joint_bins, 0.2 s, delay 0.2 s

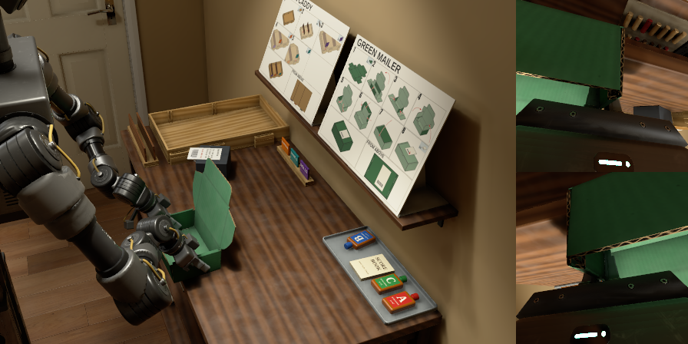R joints 26 15 -89 93 38 -74 51, 447 -41 812, 60 2 -80, -3 100 1, 10. L joints 27 33 -94 105 40 -70 58, 422 173 810, 60 2 -80, -4 100 0, 9. Torso joints 885. Base. Camera 131 -1293 1969, 30 78 -55, 93 -36 0

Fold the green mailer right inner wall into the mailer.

127 127 130 125 126 129 128 12 128 128 129 128 127 128 129 13 128 128 128 128
